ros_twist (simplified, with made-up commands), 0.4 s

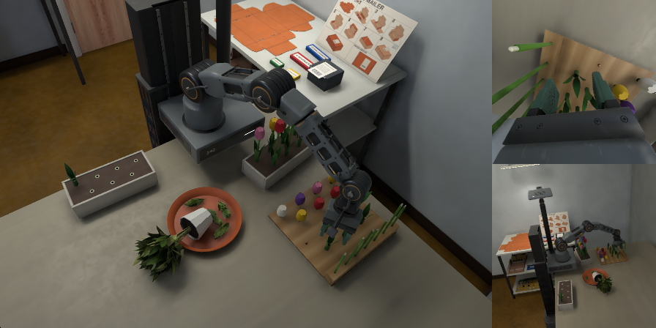R 667 74 134, 13 -22 -97, -86 -51 1, 58. Base. Camera 895 -476 1058, -49 41 -77, 59 81 5

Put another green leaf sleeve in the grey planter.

twist: {linear: {x: 0.006, y: -0.004, z: -0.088}, angular: {x: 0.00, y: 0.00, z: 0.00}}
gripper: {position: 0.058}
cmd_vel: {linear: {x: 0.000, y: 0.000}, angular: {z: 0.000}}
